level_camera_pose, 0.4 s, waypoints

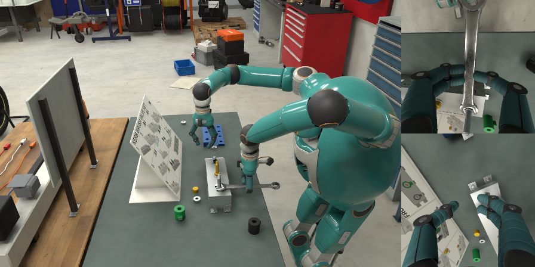R -13 727 1209, 0 100 -1, 95 0 -32, 34, tips 0 -26 145, 12 25 147, -12 25 147. L 142 763 956, 0 99 14, -2 14 -99, 12, tips 0 17 130, 12 -13 131, -12 -12 131. Base. Camera 830, -2 49 87, 100 4 0
R497682552500600499595500468034t500500500i500500500m500500500 L536691489500599514498514401012t500500500i500500500m500500500 B500500500

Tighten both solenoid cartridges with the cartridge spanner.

R497682552500600499595500468033m500499500 L535690485502599514482514403000t500487492i500515490m500511494
